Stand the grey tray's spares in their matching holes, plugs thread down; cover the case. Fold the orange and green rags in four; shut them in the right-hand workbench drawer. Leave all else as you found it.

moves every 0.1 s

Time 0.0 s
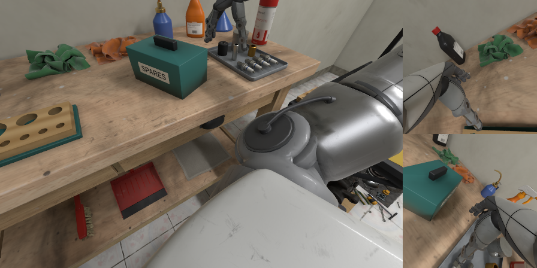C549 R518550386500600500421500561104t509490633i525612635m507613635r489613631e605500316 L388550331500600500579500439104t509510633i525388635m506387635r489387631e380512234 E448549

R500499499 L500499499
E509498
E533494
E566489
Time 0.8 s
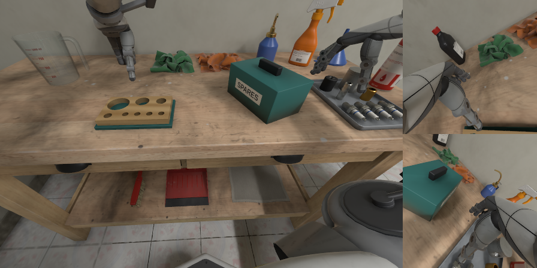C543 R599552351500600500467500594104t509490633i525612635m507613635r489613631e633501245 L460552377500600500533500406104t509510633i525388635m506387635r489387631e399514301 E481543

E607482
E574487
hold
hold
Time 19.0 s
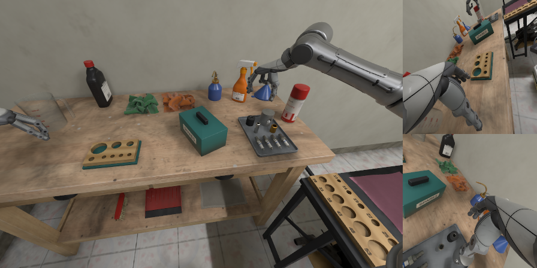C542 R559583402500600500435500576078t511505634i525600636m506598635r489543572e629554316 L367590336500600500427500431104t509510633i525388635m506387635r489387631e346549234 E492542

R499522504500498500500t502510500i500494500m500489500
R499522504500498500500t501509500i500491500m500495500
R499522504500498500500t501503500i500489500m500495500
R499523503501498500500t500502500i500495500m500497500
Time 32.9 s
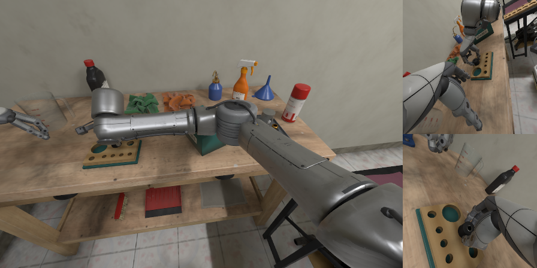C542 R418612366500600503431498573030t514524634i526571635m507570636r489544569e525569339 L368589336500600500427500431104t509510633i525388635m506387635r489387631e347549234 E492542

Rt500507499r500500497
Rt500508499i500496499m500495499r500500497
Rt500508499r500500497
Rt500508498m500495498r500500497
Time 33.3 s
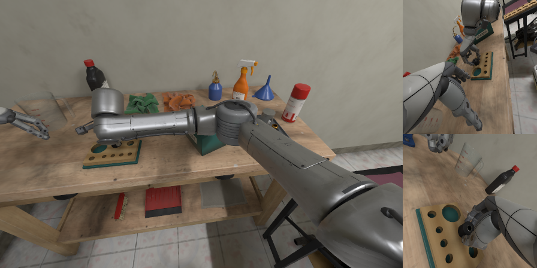C542 R418612366500600503431498573029t514525634i526570635m507570636r489544565e525569339 L368589336500600500427500431104t509510633i525388635m506387635r489387631e347549234 E492542

R501499500498500500500t500508498r500501497
R501499500497500500500t500507498r500501497
R501499500497498500500t500508498
R501500500499495500500t500508499r500501498
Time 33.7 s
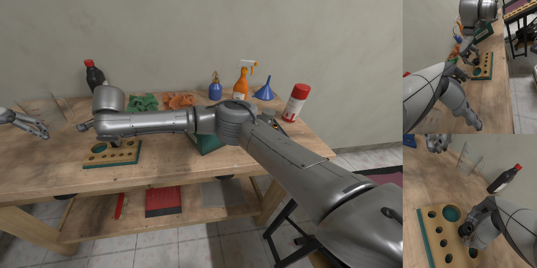C542 R418613366500600499430501571029t514524634i526570635m507569635r489545562e525569339 L368589336500600500427500431104t509510633i525388635m506387635r489387631e347549234 E492542

R501501499500493500500t500508499
R502502499500493500500t500510498r500501499
R501503500500493500500t500511498i499496499
R501503499500493500500t500512498m500495499r500501499
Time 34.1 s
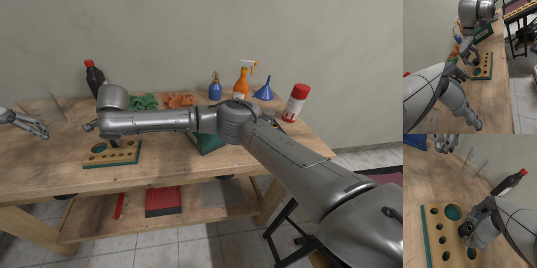C542 R418613366501600500423501564029t514524634i526570635m507568635r489546561e526569340 L368589336500600500427500431104t509510633i525388635m506387635r489387631e347549234 E492542

R501503499500495500500t500512498
Rt500512498
Rt500511498
Rt500511498
Rt500513497i500495498
Rt501523494i499490497m499490496r500500501
Rt502533489i498485495m499485494
R501503498t502533489
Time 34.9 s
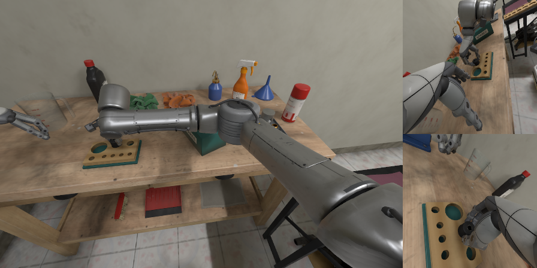C542 R417613366501600500421500561026t515526634i526569635m506567635r489547561e526569340 L368589336500600500427500431104t509510633i525388635m506387635r489387631e347549235 E492542

R501504498t502534489i498484496
Rt502533489m499485494r500500499
R501505499t502533489i498484495
R501506499t502533488
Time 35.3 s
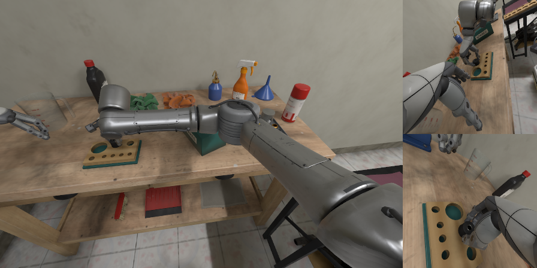C542 R417614366500600500421500561026t515526634i526569635m506567635r489547560e526570340 L368589336500600500427500431104t509510633i525388635m506387635r489387631e347549235 E492542

R501506499t502533488
Rt502533489
Rt502533489
Rt502533489
R501504499t502533489
Rt501533489
Rt501533489
Rt501533489
Rt501533489
Rt501533489
Rt501533489
Rt501533489
Rt501533489
Rt501533489
Rt501533489
Rt500533489
Rt500533489
Rt500533489
Rt500533489m501486494
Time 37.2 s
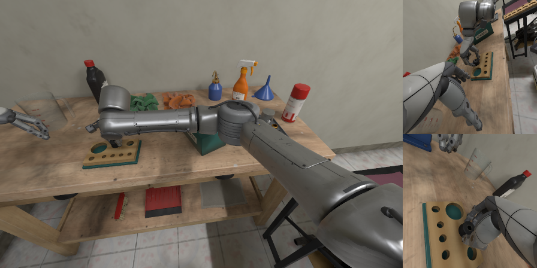C542 R417614366500600500421500561026t515526634i526569635m506567635r489547560e526570340 L368589337500600500427501431104t509510633i525388635m506387635r489387631e347549235 E492542

Rt500533489
Rt500533489m500486494
Rt500533488
Rt500533488
Rt500533488
Rt500533489
Rt500533489
Rt500533489
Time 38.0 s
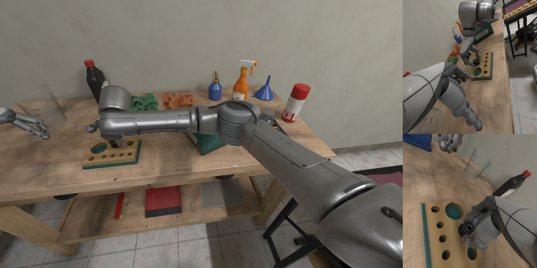C542 R417614366500600500421500561026t515526634i527568635m507567635r489547560e526570340 L368589337500600500427501431104t509510633i525388635m506387635r489387631e347549235 E492542

Rt500533489
Rt500533489
Rt500533489
Rt500534489
Rt500534489
Rt500533488
Rt500534488
Rt500534488
Rt499534488
Rt499534488
Rt499534488
Rt499534488
Rt499534488
Rt499534488
Rt499534488
Rt499534488
Rt499534488
Rt499534488
Rt499534488
Rt499534488
Rt499534488
Rt499534488
Rt499534488
R502505499t499534488
R502506499t499534488
R502507499t499533488
R502508499t499533488
Rt499533488
Rt499533488
Rt499533489
Rt499533489
R502507500t499533489
R502505500t499533489
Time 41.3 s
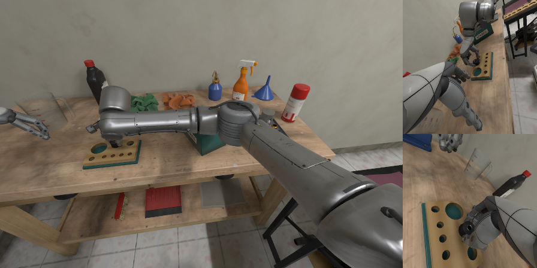C542 R417614367500600500421500561026t515526633i527568635m507567635r489547560e526570340 L368589337500600500427501431104t509510633i525388635m506387635r489387631e347549235 E492542

R502503499t499533489
R502502499t498533489
R502500499t498524493i497489496m500490496
Rt499507499i499497499m500497499
R502499500t500499500i501500500m499500500
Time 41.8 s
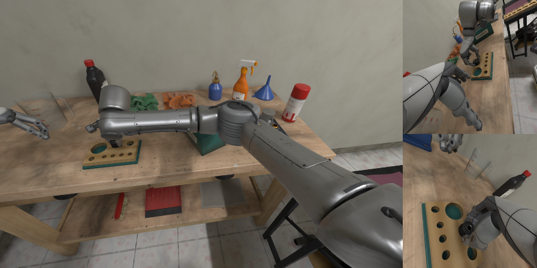C542 R418614366500600500421500561027t514525634i526569635m507567635r489547560e527570340 L368589336500600500427500431104t509510633i525388635m506387635r489387631e347549234 E492542

Ri501500500m499500500
Ri500501500m500501500
R502499499t500500499
Rt500498500i499503500m501503500
Rt499495500i499508500m500510500r500498504
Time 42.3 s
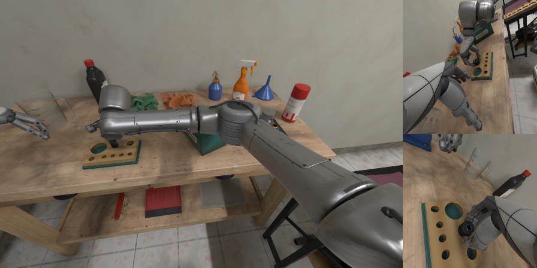C542 R418614366501600500421501561032t514523633i527572635m507570635r489547560e527570340 L368589336500600500427500431104t509510633i525388635m506387635r489387631e347549234 E492542

Rt499494501i499512500m500514500r500497507
Rt499497500i499508500m500510500r500498508
Rt500500501m500504500r500499506
R501496499t500502500r500500504
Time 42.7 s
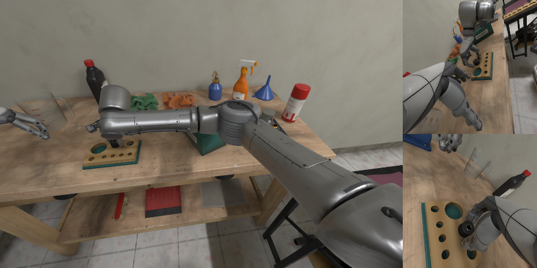C542 R418614366501600500421501561048t513518634i525582635m507582635r489544568e527570340 L368589336500600500427500431104t509510633i525388635m506387635r489387631e347549234 E492542

R501487499i500499500r500500503e497489501
R501476499r500500502
R501463499
R503454499
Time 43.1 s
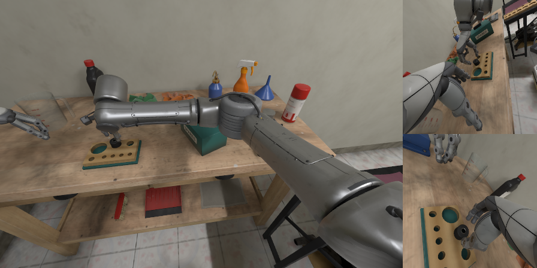C542 R418605366501600500421500561045t514520634i525581635m507582635r489544571e527563341 L368589336500600500427500431104t509510633i525388635m506387635r489387631e347549234 E492542

R509451500
R517455501
R530464504
R540476506t500502500i500498500m500498500e533487510
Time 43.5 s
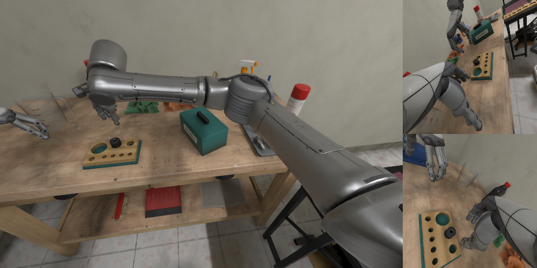C542 R423588367500600500421500561045t514520634i525581635m507582635r489544571e533554344 L368589336500600500427501431104t509510633i525388635m506387635r489387631e347549234 E492542

R547487507t501505500i500495500m500495500
R550495507
R551499508t501504500i500496500m500495500
R550500508t500503500i500499500m500499500
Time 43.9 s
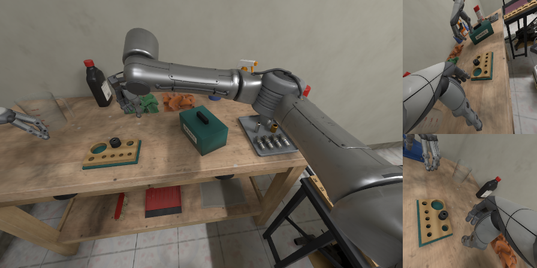C542 R445582371500600501421500561036t514525634i525576635m507577635r489544571e552553347 L368589336500600500427501431104t509510633i525388635m506387635r489387631e347549234 E492542

R550501507t501511498i500495499m500495499r500500498
R551501507t500501500i500499500m500499500r500500501
R551500508t500505499i500497499m500497499r500500499
R551500508t499496501i500502501m500501501r500500501e545500493
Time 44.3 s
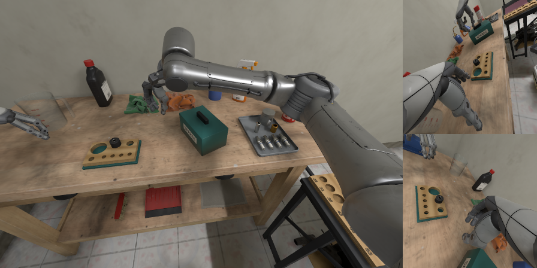C542 R466582374500600501421500561028t515529634i525574635m507574635r489544571e572556346 L368589336500600500427501431104t509510633i525388635m506387635r489387631e347549234 E492542

R550500508499499500500
R550500508
R550500508
R550500507t500499500
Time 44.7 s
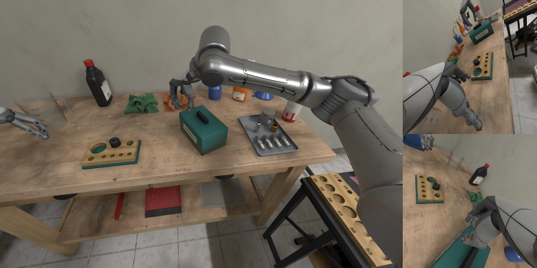C542 R487582379500600500420500560032t515527634i525575636m507575636r489544571e591556341 L368589336500600500427501431104t509510633i525388635m506387635r489387631e347548234 E492542

R550500507
R550499508
R550499508
R550500507
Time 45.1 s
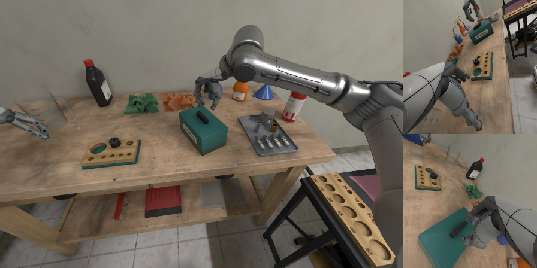C542 R509582382500600500420500560032t515527634i525575636m507575636r489544571e608555333 L367589336500600500427501431104t509510633i525388635m506387635r489387631e347549234 E492542

R550499507
R550499508e530493479
R550499508
R550500507
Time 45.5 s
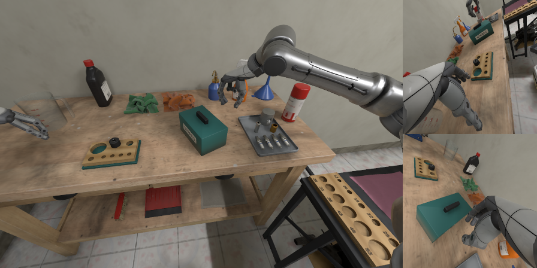C542 R530583386500600500420500560032t515527634i525575636m507575636r489544571e622553323 L367589336500600500427501431104t509510633i525388635m506387635r489387631e346549234 E492542

R549500507
R549501508
R548507508500499500500
R544516506
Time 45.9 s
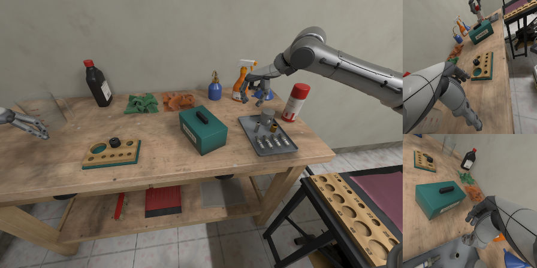C542 R551584390500600500420500560032t515527634i525575636m507575636r489544571e632552314 L367589336500600500427501431104t509510633i525388635m506387635r489387631e346549234 E492542

R534528504
R523538503
R511540502e503513496
R503537500
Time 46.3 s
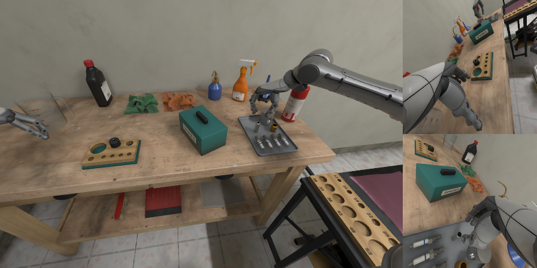C542 R561599392499600499419500559032t515527634i525575636m507575636r489544571e635557308 L367589336500600500427500431104t509510633i525388635m506387635r489387631e346549234 E492542

R500530499
R500525498
R501518498
R501512499
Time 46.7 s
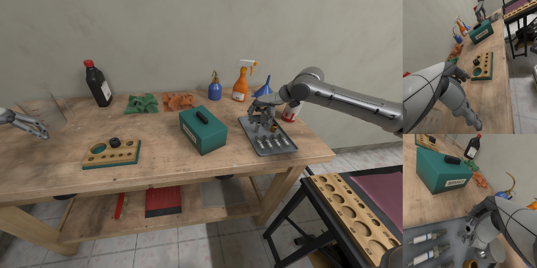C542 R562611392500600500420500559032t515527634i525575636m507575636r489544571e636561308 L367589336500600500427500431104t509510633i525388635m506387635r489387631e346549234 E492542

R500506499
hold
hold
Ri500498500m500499500
Rt501504500i500495500m500496500
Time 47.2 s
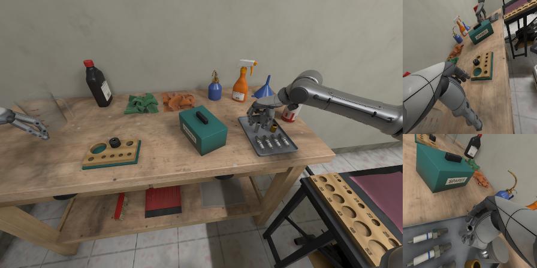C542 R562612392500600500420500559032t515527634i525575636m507574636r489544571e636562308 L367589336500600500427500431104t509510633i525388635m506387635r489387631e346549234 E492542

Rt501505500i500494500m500494500
Ri500494500
Rt501504500i500494499m500494499
Ri500494500m500494500
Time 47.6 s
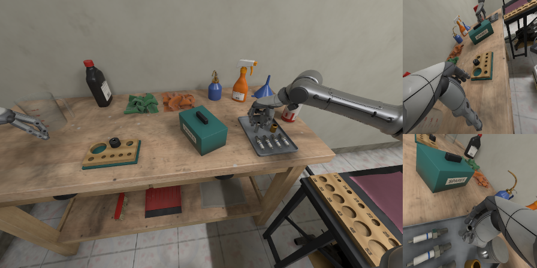C542 R562612392500600500420500559021t515531634i525569636m507569636r489544571e636562308 L367589336500600500427500431104t509510633i525388635m506387635r489387631e346549234 E492542

Rt501503500i500494500m500495500
Rt501504500i500495500m500495500
Ri500494500m500495500
Rt500499500i500499500m500495500
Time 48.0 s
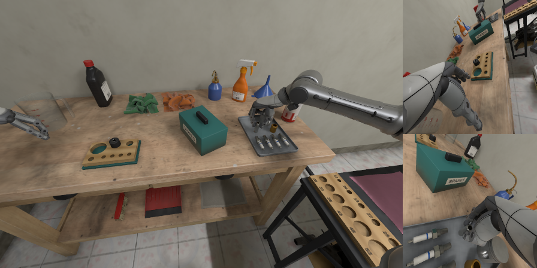C542 R562612392500600500420500559012t516534634i526562636m507562636r489544571e636562308 L367589336500600500427500431104t509510633i525388635m506387635r489387631e346549234 E492542

Rt500505499i499497499m500498499
Rt501513496i499494497m500496497r500500497
Rt502520494i498492497m500494496
Rt501515495i499493497m500495497r500500497
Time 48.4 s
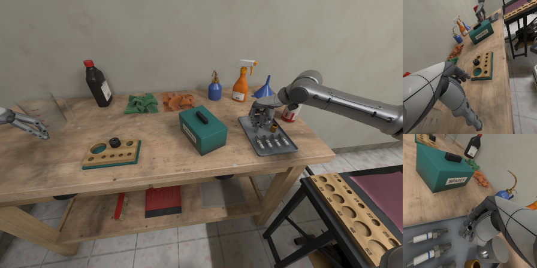C542 R562612392500600500420500559010t516535634i526561636m507561635r489544569e636562308 L367589336500600500427500431104t509510633i525388635m506387635r489387631e346549234 E492542

Rt501515496i498492497m499494497r500500497
Rt501515496m499493497r500500497
Rt501515496i498491497r500500497
Rt501515495r500501497
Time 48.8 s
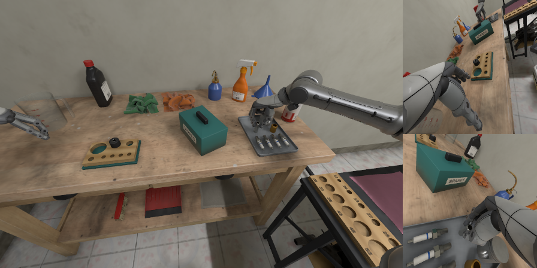C542 R562612392500600500420500559010t516536634i526561636m507561635r489544566e636562308 L367589336500600500427500431104t509510633i525388635m506387635r489387631e346549234 E492542

R501492499t501516495r500501497
R501482499t501516495r500501497
R500469499t501516495i498490497m500492497r500501497
R500456499t501517494i498490496m500492496
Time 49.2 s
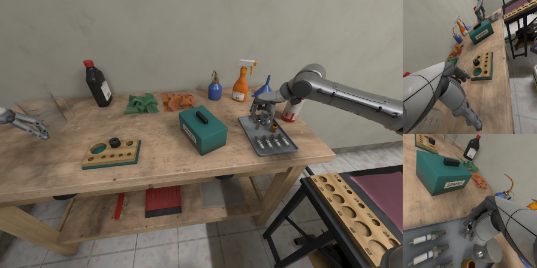C542 R561605392500600500420500559009t516536634i526561636m507561635r489545562e636559308 L367589336500600500427500431104t509510633i525388635m506387635r489387631e346549234 E492542

R499449498t502519494i497489496m499491496r500501499
R497448498t502519493r500501499
R488453496t502519493
R477459493t502519493m500492496
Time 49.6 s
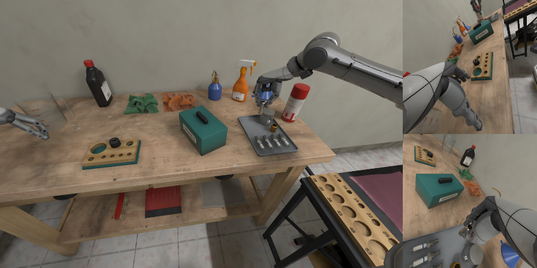C542 R559584391500600500420500560009t516536634i525562636m506561635r489546560e634551310 L367589336500600500427500431104t509510633i525388635m506387635r489387631e346549234 E492542

R466470490t501519494e487489515
R458482488t501519494
R453491486t501519494
R452497486t501519493
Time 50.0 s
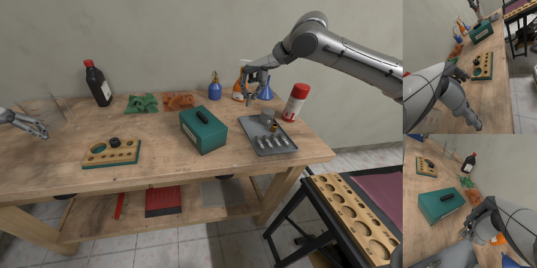C542 R542575386500600500420500560009t516536634i525562636m506561635r489546560e628548318 L367589336500600500427500431104t509510633i525388635m506387635r489387631e346549234 E492542

R452499486t501519493
R452500486t501519493
R452499486t501519493i498488495
R452500485t501519493
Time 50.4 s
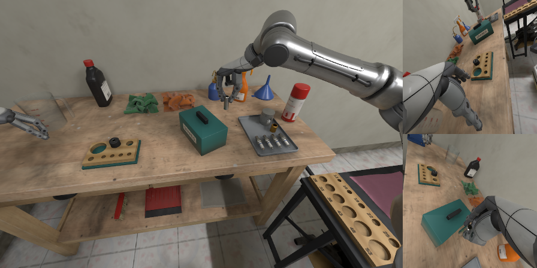C542 R523575381500600500420500560009t516536634i525562636m506561635r489546560e617550327 L367589336500600500427500431104t509510633i525388635m506387635r489387631e346549234 E492542

R452499485t501519493
R453499486t501519494i498489496
R453499486t501519494
R453499486t501519494
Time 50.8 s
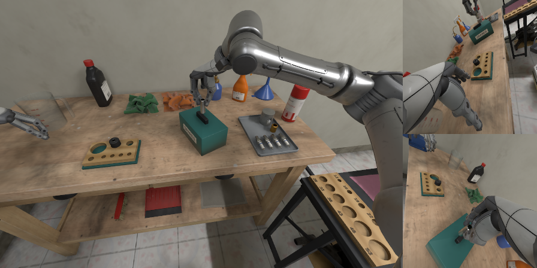C542 R499575375500600500420501560009t516536634i526561636m506561635r489546560e602551337 L367589336500600500427500431104t509510633i525388635m506387635r489387631e347549234 E492542

R453499486t501519493e461499518
R453500486t501519493e459497516 Le500503503
R453499485t501519493
R453500486t500518493i497488495
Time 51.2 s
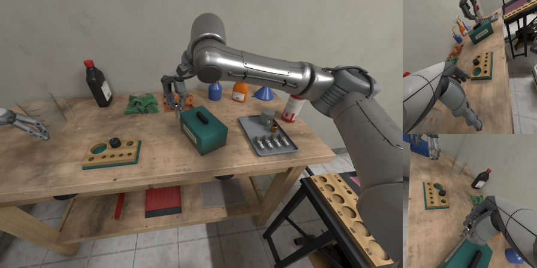C542 R478575369500600499420501559008t516537634i527562636m506561635r489546560e584550344 L367589336500600500427500431104t509510633i525388635m506387635r489387631e347549234 E492542

R453498486t500518493
R453499486t500518494
R453499486t500519494
R453499486t500519494i497489496
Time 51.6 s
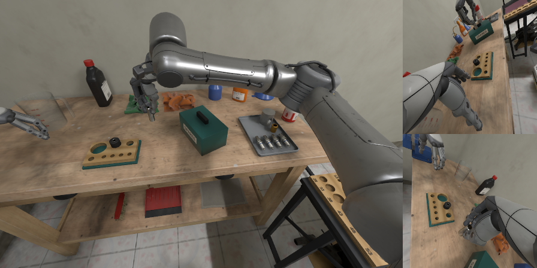C542 R457575363501600499420501559009t516536634i526561635m506560635r489546560e564548347 L368589336500600500427500431104t509510633i525388635m506387635r489387631e347549234 E492542

R453499486t500519494
R453499486t500519494
R453499486t500519494i497488496
R453498486t500519494e454492492
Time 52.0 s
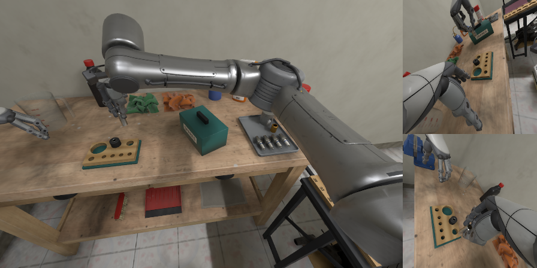C542 R436575357501600499420501559009t516536634i526562636m506560635r489546560e543547346 L368589336500600500427500431104t509510633i525388635m506387635r489387631e347549234 E492542

R453499486t500519493
R453499486501500501500t500519493i497488495
R454504486t500519493
R456510487t500519493
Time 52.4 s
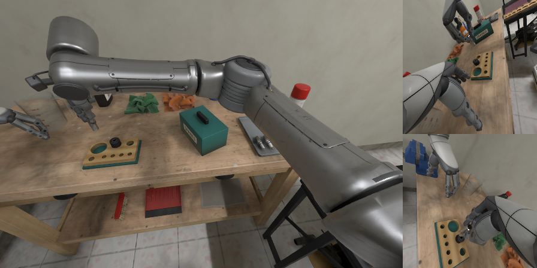C542 R415576351501600500420501559009t516536634i526561636m506560635r489546560e523544340 L368589336500600500427500431104t509510633i525388635m506387635r489387631e347549234 E492542

R464522489t500519493
R475534492t500519493
R487540496t500519494
R496539499t500519494m500493497e494523498
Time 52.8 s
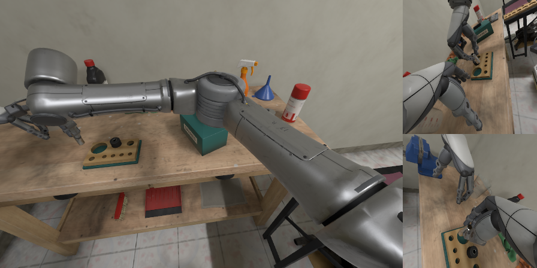C542 R403590348501600500420501560009t516536634i526562636m506560635r489546560e512551335 L368589336500600500427500431104t509510633i525388635m506387635r489387631e347549235 E492542

R501535500t500519494e498521499
R502528500t500519493e501519499
R502521498t500519493e499512499
R502517498t500519493e498510499
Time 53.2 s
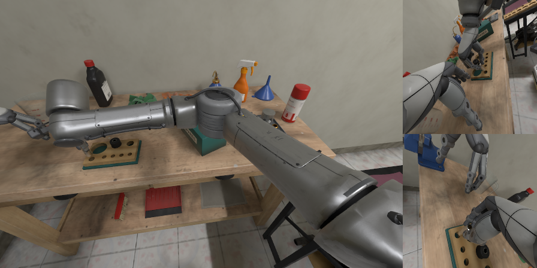C542 R402603348500600500420500559009t516536634i526562636m507561635r489546560e513559335 L368589336500600500427500431104t509510633i525388635m506387635r489387631e347549234 E492542

R501508500t500519493e497508498
Rt500518493e497505498
R502499499t500518493
Rt500518493
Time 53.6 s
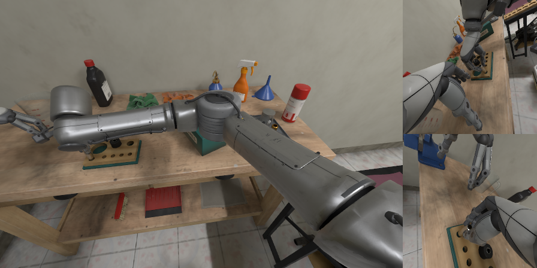C542 R402606348500600500420500559009t516536634i526562636m507561635r489546560e513561335 L368589336500600500427500431104t509510633i525388635m506387635r489387631e347549234 E492542

Rt499519494
R502499498501500501500t499518494
R503500497501500503500t499518494
R503501497501500503500t499519494
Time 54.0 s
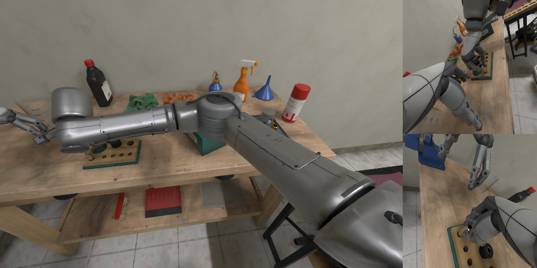C542 R403606347498600501420498559009t516536634i526561636m507561635r489546560e514562335 L368589336500600500427501431104t509510633i525388635m506387635r489387631e347549234 E492542

R503502498t499519494
R502502499t499519494
R501502499t499519493
R501502499t499519493
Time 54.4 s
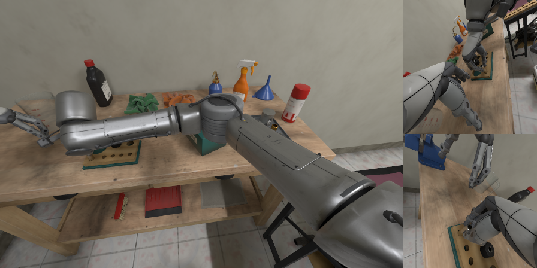C542 R403607347497600501420497559009t516536634i526561636m507561635r489546560e515563336 L368589336500600500427500431104t509510633i525388635m506387635r489387631e347549234 E492542

R501503499t499519493
R501505499t499518493
R501505499t499518494
R502504499t499518494
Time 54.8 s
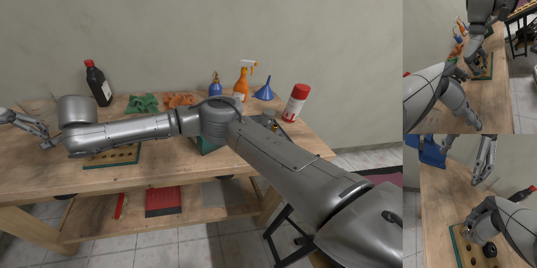C542 R403610347497600501420497559009t516536634i526561636m507561635r489546560e515565335 L368589336500600500427500431104t509510633i525388635m506387635r489387631e347549234 E492542

R502504499t499518494
Rt499519494
R501500499t499519494
Rt499519494
Rt499519494
Rt499518494
Rt499509497i499494498m500497498
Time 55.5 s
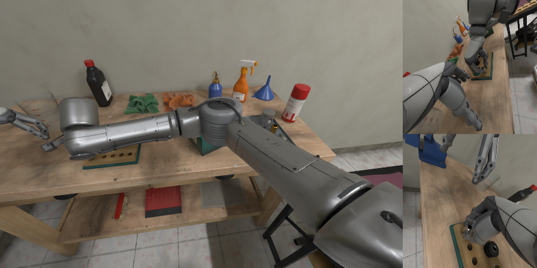C542 R403611347497600501420497559009t516536634i526561636m507560635r489546560e515566335 L368589336500600500427500431104t509510633i525388635m506387635r489387631e347549234 E492542

Rt500499500i500501500m500500501
Rm500501500
Rm500501500
Rt500499500i500501500
Ri500501500m500502500
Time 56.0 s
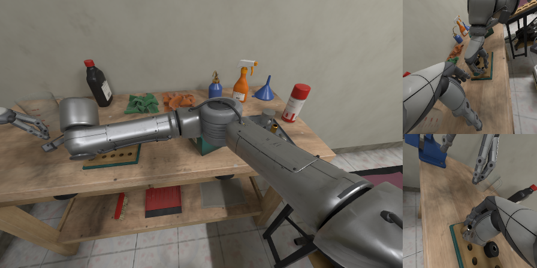C542 R403611347497600501420497559013t516534634i526563636m507562635r489546560e515566335 L368589336500600500427500431104t509510633i525388635m506387635r489387631e347549234 E492542

Rt499495500i500506500m500507500r500499501
Rt499492500i499510500m500513500r500498505
Rt499492500i500510500r500499506
Rt499496500r500499506
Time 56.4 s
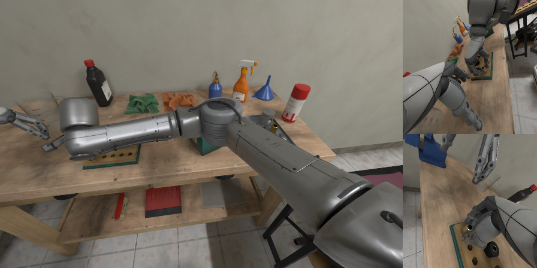C542 R403611347497600501420497559030t515527634i525572636m507573635r489545564e515566335 L368589336500600500427500431104t509510633i525388635m506387635r489387631e347549234 E492542

Rm500502500r500499506
Rt500501500r500499505
hold
Rr500500502
